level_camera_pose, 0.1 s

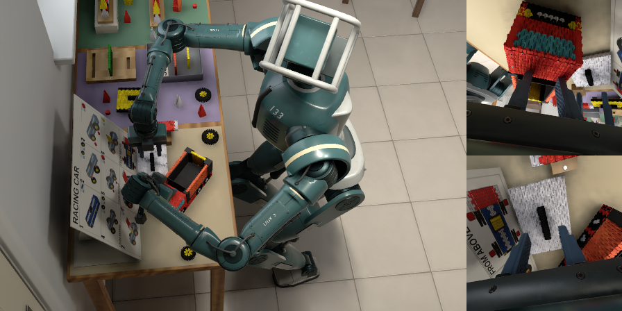R -207 1595 1006, 1 100 0, 99 -1 12, 42. L -148 1568 868, 31 82 48, -85 0 53, 34. Base. Camera 1673, 3 85 53, 100 -3 0
R448899502501600500599499512042 L463892467531582548415500553034 B500500500

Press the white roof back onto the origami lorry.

R448906502500600500599500512042 L463894467531582547415501553034
